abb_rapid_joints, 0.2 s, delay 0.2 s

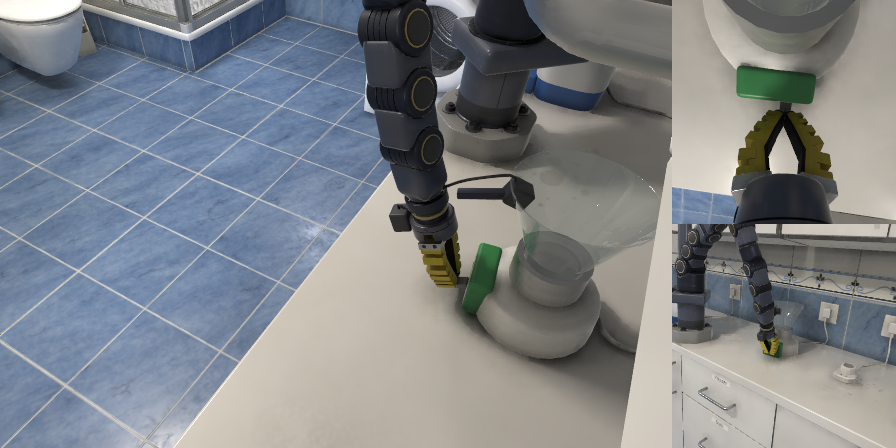R joints 38 18 18 28 -4 7 -115, 296 -201 39, 23 30 -93, 80 -60 1, 0. Camera 635 -439 499, -68 20 -70, 26 96 2
MoveAbsJ [37.9,17.6,17.8,28.1,-4.0,6.7,-115.2], vmax, fine, tool0;
g_MoveTo 0.0;

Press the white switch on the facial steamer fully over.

MoveAbsJ [43.9,14.3,13.6,28.6,0.8,9.4,-115.9], vmax, fine, tool0;
g_MoveTo 38.1;
